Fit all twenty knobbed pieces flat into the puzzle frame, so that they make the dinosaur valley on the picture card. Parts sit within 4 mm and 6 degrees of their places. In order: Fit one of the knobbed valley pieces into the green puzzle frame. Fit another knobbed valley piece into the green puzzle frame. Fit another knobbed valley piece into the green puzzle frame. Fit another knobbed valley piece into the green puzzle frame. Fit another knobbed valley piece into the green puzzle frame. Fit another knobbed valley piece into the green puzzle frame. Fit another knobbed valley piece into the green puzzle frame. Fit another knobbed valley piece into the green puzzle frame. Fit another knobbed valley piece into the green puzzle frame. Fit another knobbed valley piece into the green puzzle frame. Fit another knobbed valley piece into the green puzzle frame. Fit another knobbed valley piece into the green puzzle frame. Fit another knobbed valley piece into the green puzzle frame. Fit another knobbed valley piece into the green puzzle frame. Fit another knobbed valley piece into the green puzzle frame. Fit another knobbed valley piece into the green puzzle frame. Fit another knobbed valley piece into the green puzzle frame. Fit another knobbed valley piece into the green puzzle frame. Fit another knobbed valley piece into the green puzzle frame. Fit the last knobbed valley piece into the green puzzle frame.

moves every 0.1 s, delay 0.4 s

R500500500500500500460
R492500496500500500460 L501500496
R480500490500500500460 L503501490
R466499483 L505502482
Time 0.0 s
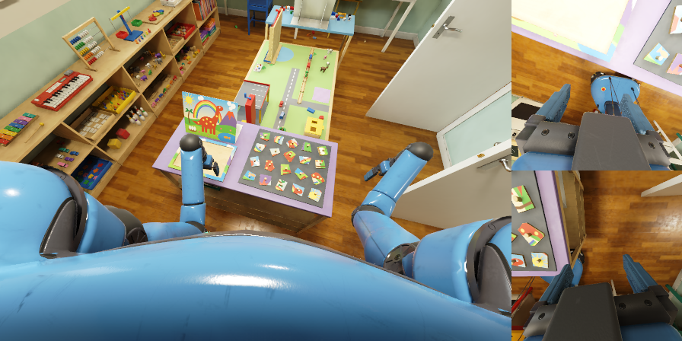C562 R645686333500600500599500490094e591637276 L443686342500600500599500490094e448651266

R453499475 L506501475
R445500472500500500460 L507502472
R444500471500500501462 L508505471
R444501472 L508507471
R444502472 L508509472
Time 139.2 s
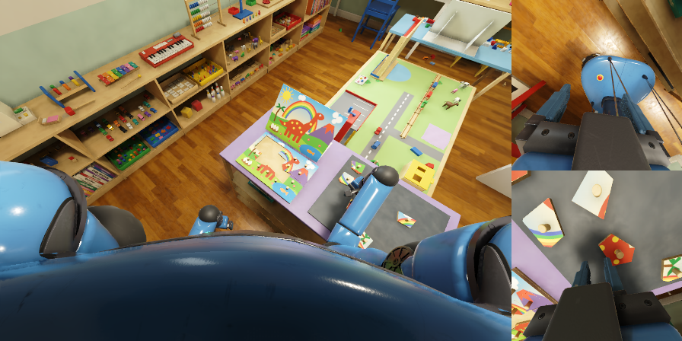C562 R612689310499600501552501415029e564651250 L459717285500600500599500490094e437641210

R562499477499486499500
R559499478500487499500
R549499482500489499500
R538499486500491499500
R525499492500495499500
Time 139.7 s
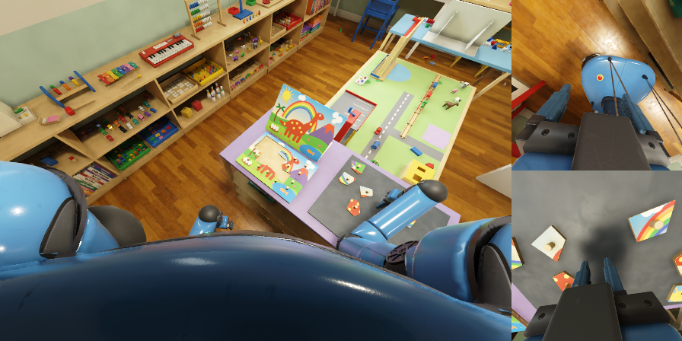C562 R646689297499600500573501432029e580647255 L459717285500600500599500490094e437641210

R513499496499497499500
R505499498
R501499500500500499500
hold
R500500500
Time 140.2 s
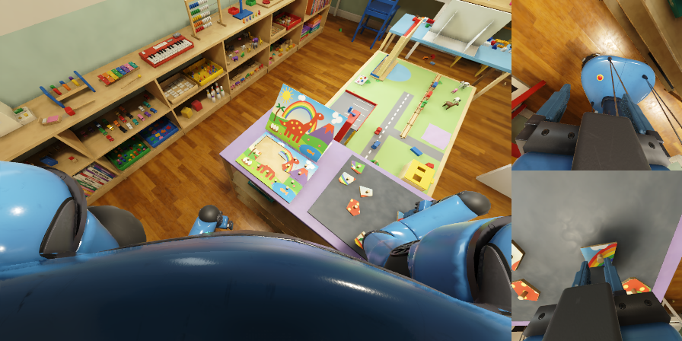C562 R669689289499600501584501446029e596641258 L459716285500600500599500490094e437641210

R500501500
R500509500
R499516501
R499515501
R500511500
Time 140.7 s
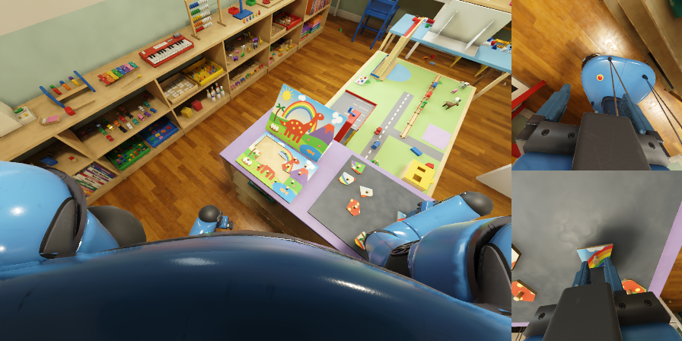C562 R671689288500600500585500447029e597640258 L459717285500600500599500490094e437641210

hold
R500501500
hold
hold
R500500500500500500472
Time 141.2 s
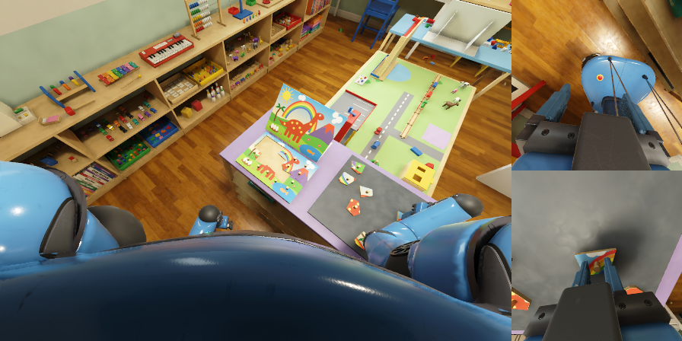C562 R670695288500600500585500447029e597641257 L459717285500600500599500490094e437641210

hold
hold
hold
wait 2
R500498500
R500491500
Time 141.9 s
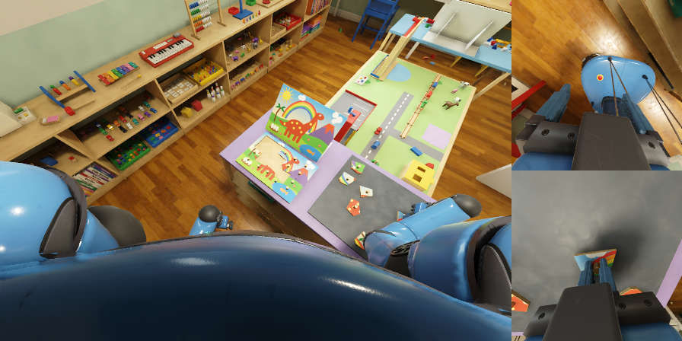C562 R670696288500600500585500447013e597641257 L459717285500600500599500490094e437641210

R499485500
R495482503
R488483507
R478488514
R467494521500501501500
R456497528
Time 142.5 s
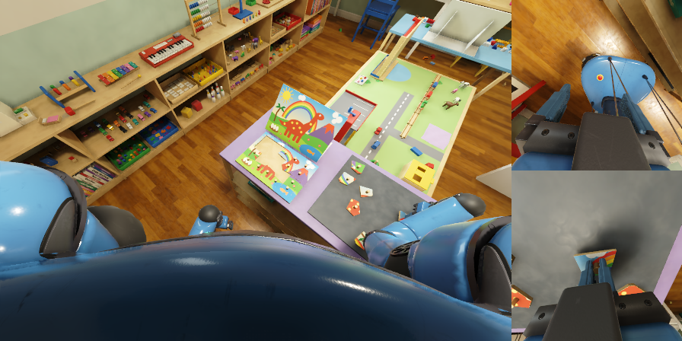C562 R670692288500600500585500447013e597641257 L459717285500600500599500490094e437641210

R448499533500501500500
R445500536500502500500
R445500536
R446500536501501501500
R446501537501501501500
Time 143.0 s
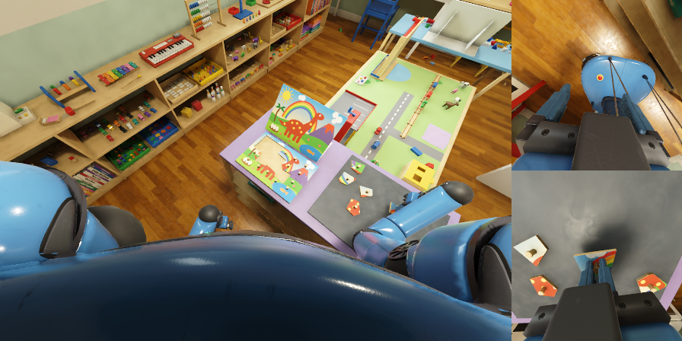C562 R655686298500600500585500447013e588644259 L459717285500600500599500490094e437641210

R446500537500501501500
R446500537500501501500
R447500538501502501500
R447500539
R447500539501501500500
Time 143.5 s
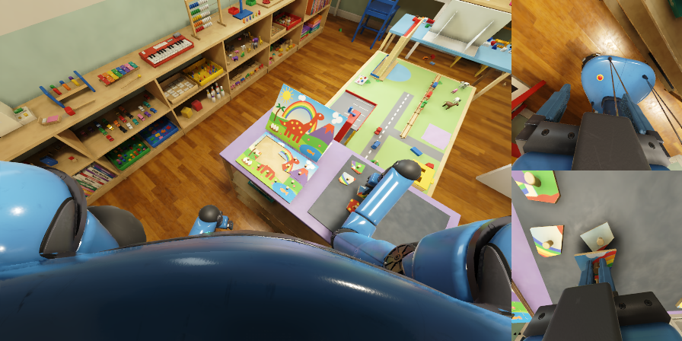C562 R625686318501600500583499444013e574648260 L459717285500600500599500490094e437641210

R447500539500501500500
R447499540500501501500
R447500540501502501500
R447500540
R447499540
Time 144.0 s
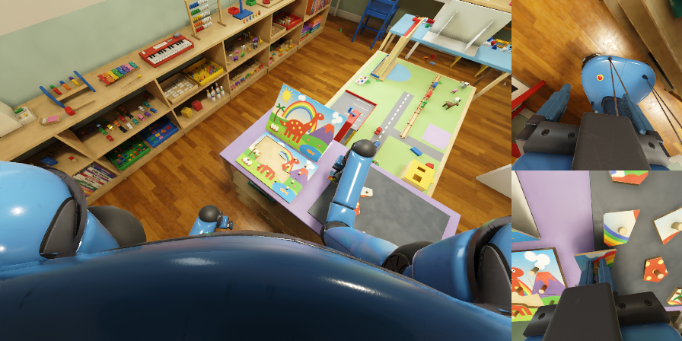C562 R595687339501600500582499442013e567647266 L459717285500600500599500490094e437641210

R448499541500501501500
R448499542500502501500
R448499542
R450499540501501500500
R457499535
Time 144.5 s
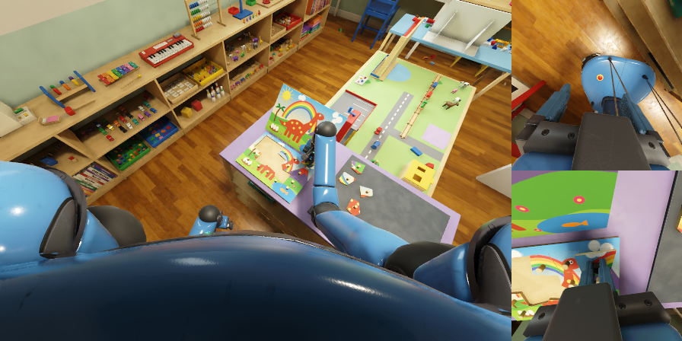C562 R565687360501600500580499441013e559642282 L459717285500600500599500490094e437641210

R467499528501501501500
R479498519501501501500
R488498511
R494499506
R497500503
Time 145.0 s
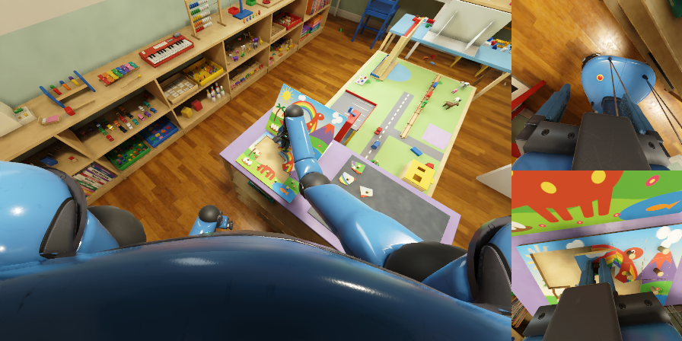C562 R538687381501600499579499439013e548627302 L459717285500600500599500490094e437641210

hold
hold
R500499500
hold
R500501500
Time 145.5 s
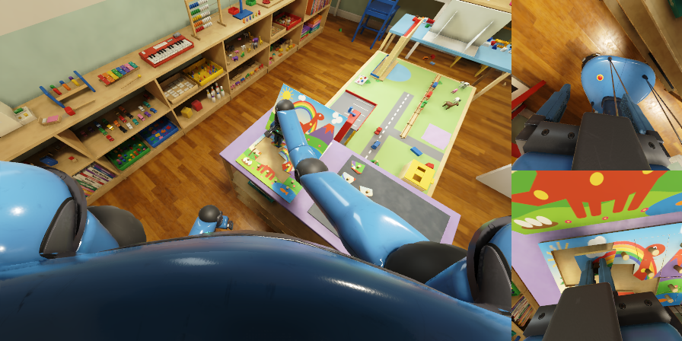C562 R531687387500600500578500438013e545620309 L459717285500600500599500490094e437641210

R501509500
R501516499
R501517499
R500514500
R501510500
R502506500
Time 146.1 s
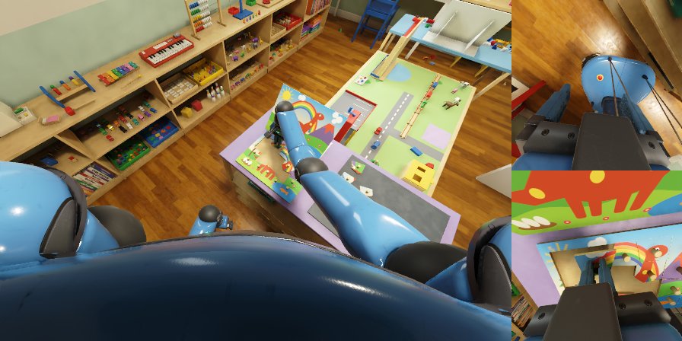C562 R531689387500600500578500438013e545619309 L459717285500600500599500490094e437641210

R502503500
R501502500
hold
hold
hold
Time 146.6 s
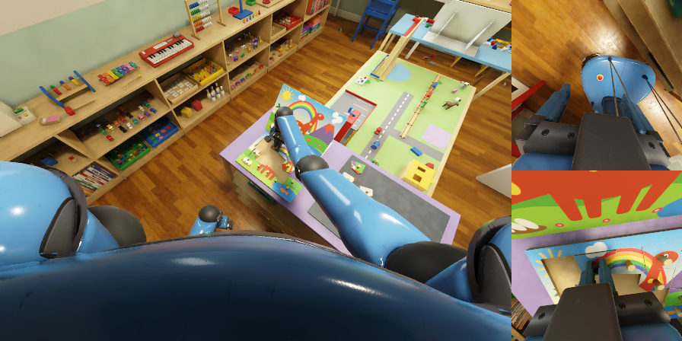C562 R532695387500600500578500438013e545618311 L459717285500600500599500490094e437641210

R500500499500500500516
hold
hold
hold
hold
hold
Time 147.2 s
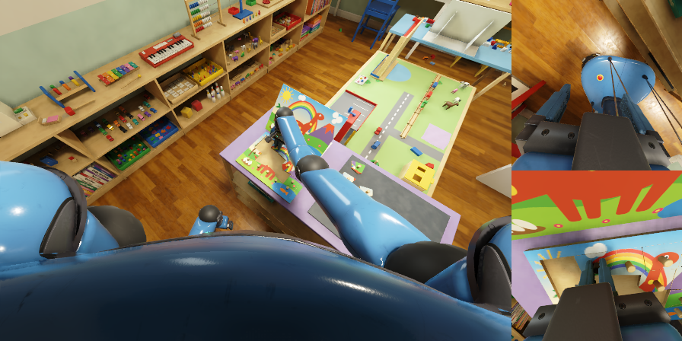C562 R532696387500600500578500438013e545618311 L459717285500600500599500490094e437641210

R500495500
R500486500
R502482498500499500500
R505485494500497500500
R512490487500495500500
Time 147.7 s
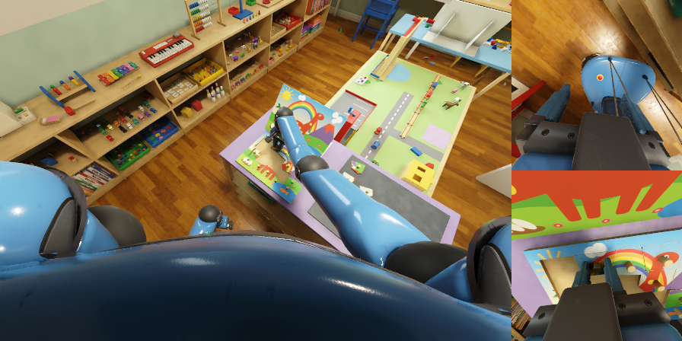C562 R532696387500600500578500438029e545618310 L459717285500600500599500490094e437641210

R520496478500492500500
R529499470500488500500
R538500463500485500500
R545501461499484500500
R548501463499483499500
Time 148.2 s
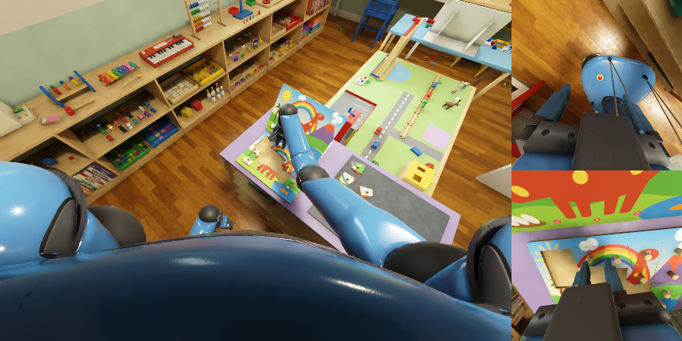C562 R536688383500600500582500443029e547624305 L459717285500600500599500490094e437641210

R550501467500483499500
R553501471499483500500
R555500476499483500500
R557500479500483499500
R558501484500483499500
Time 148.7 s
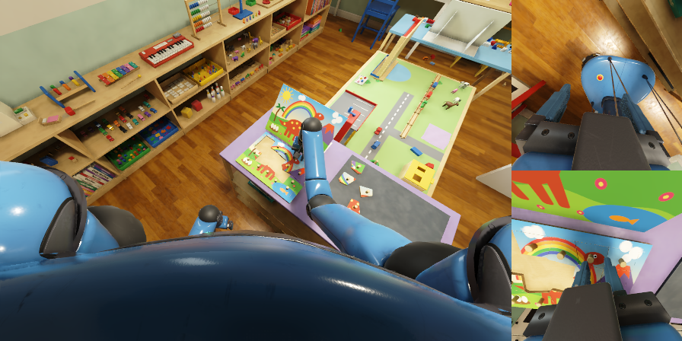C562 R559688363500600501595500469029e556640286 L459717285500600500599500490094e437641210

R559501489499483499500
R560500493499483499500
R560499498500483499500
R560500503500484500500
R560500506500484500500
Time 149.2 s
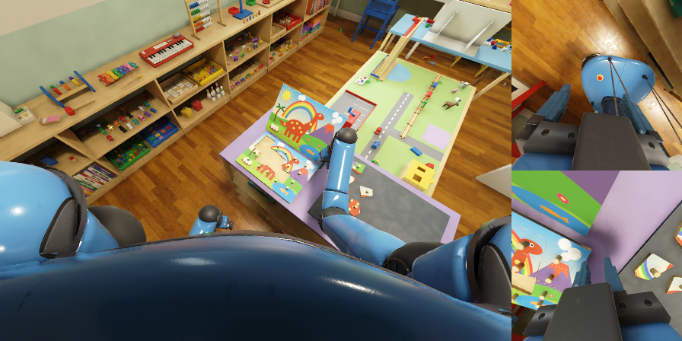C562 R590689352499600500600501502029e566644276 L459717285500600500599500490094e437641210

R553499508500485499500
R542499508500488499500
R529499507500492499500
R517499504501495499500
R507499502
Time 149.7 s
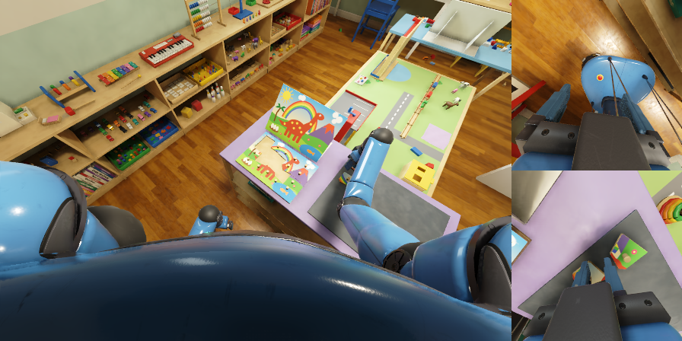C562 R623689352499600500594501533029e581638283 L459717285500600500599500490094e437641210

R503499501500499499500
hold
hold
hold
R499509501
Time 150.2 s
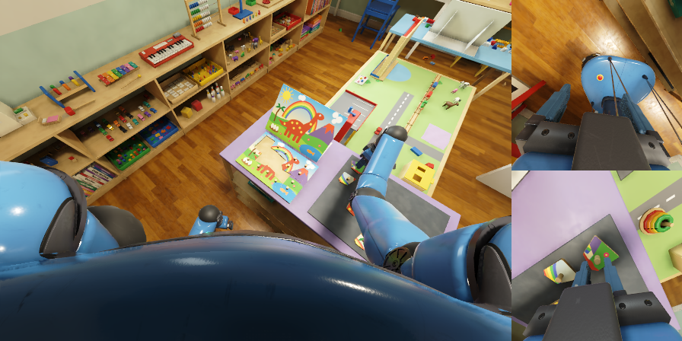C562 R634689355500600500590500544029e589631289 L459717285500600500599500490094e437641210

R499517501
R499516500
R499511500
hold
R500501499
hold
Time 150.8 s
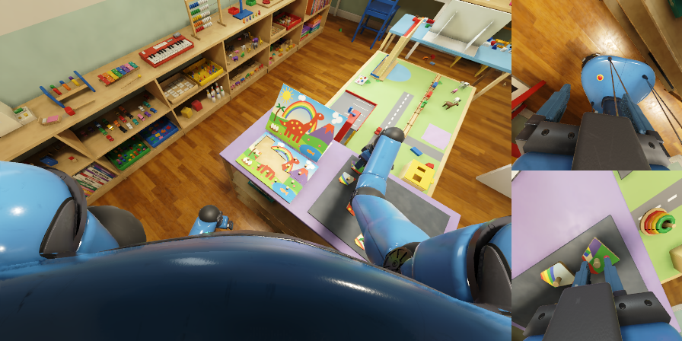C562 R634692355500600500590500544029e589630289 L459717285500600500599500490094e437641210

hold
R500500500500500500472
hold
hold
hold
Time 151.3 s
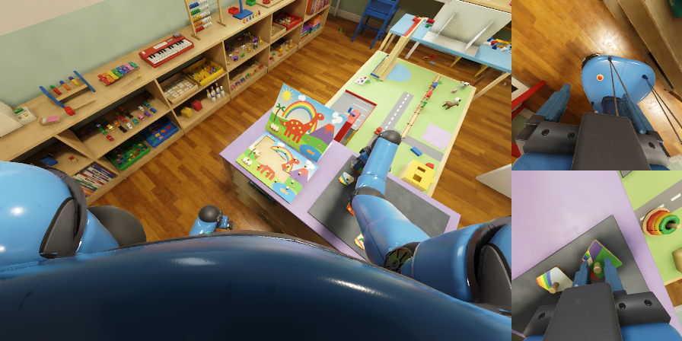C562 R634696355500600500590500544029e589631289 L459717285500600500599500490094e437641210

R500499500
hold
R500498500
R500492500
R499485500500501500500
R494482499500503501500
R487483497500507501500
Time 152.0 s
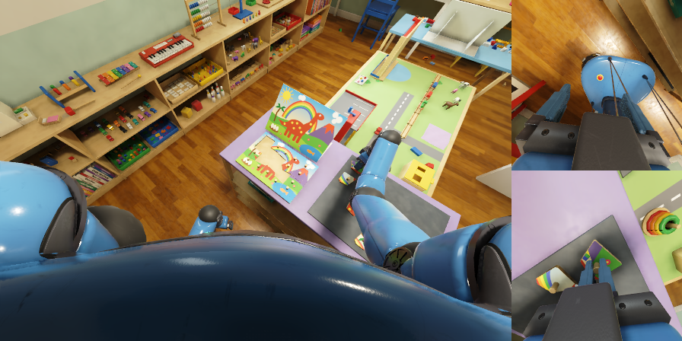C562 R634695355500600500590500544013e589631289 L459717285500600500599500490094e437641210

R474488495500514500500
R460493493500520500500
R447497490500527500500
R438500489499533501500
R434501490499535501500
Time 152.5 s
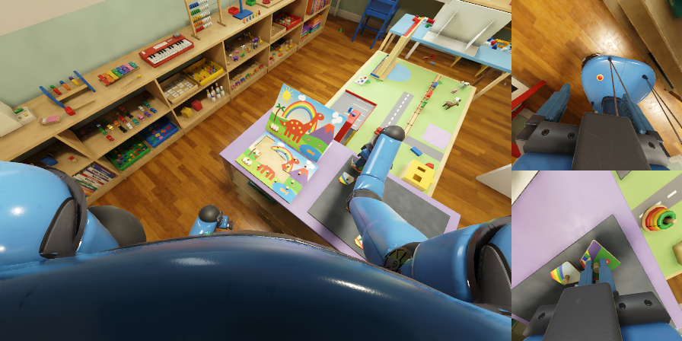C562 R630687354500600500593500536013e587632288 L459717285500600500599500490094e437641210

R433500491500535501500
R433500492500535501500
R433501493500536501500
R432501494500536501500
R432500495500535501500
